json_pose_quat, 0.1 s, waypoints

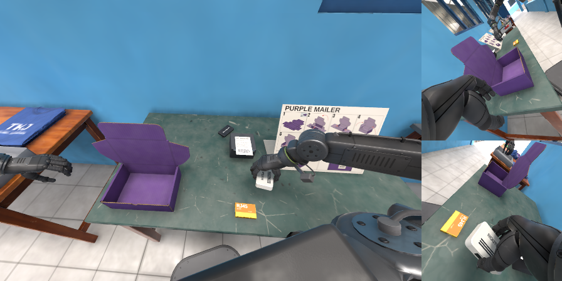R 311 -280 901, -13 -10 -99, 56 82 -16, 51, tips 13 9 105, 18 72 105, 4 72 105, -10 72 102, -23 68 92. L 498 414 932, 3 -21 -98, -14 97 -21, 40, tips 12 -13 104, 18 -66 105, 4 -66 105, -10 -66 102, -23 -68 92. Base. Camera 129 -21 1373, 65 -19 -74, -27 -96 0
{"right": {"position": [0.311, -0.280, 0.901], "rotation": [0.047, -0.296, -0.951, 0.068], "gripper": 0.051, "thumb": [0.013, 0.009, 0.105], "index": [0.018, 0.072, 0.105], "middle": [0.004, 0.072, 0.105], "ring": [-0.010, 0.072, 0.102], "little": [-0.023, 0.068, 0.092]}, "left": {"position": [0.498, 0.414, 0.932], "rotation": [0.006, -0.073, 0.992, -0.105], "gripper": 0.040, "thumb": [0.012, -0.013, 0.104], "index": [0.018, -0.066, 0.105], "middle": [0.004, -0.066, 0.105], "ring": [-0.010, -0.066, 0.102], "little": [-0.023, -0.068, 0.092]}, "base": [0.000, 0.000, 0.000]}

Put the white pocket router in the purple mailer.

{"right": {"position": [0.331, -0.184, 0.906], "rotation": [0.027, -0.251, -0.967, 0.047], "gripper": 0.036, "thumb": [0.013, 0.032, 0.101], "index": [0.018, 0.058, 0.104], "middle": [0.003, 0.064, 0.104], "ring": [-0.010, 0.068, 0.102]}, "left": {"position": [0.497, 0.415, 0.932], "rotation": [0.006, -0.080, 0.991, -0.104], "index": [0.018, -0.065, 0.105]}}
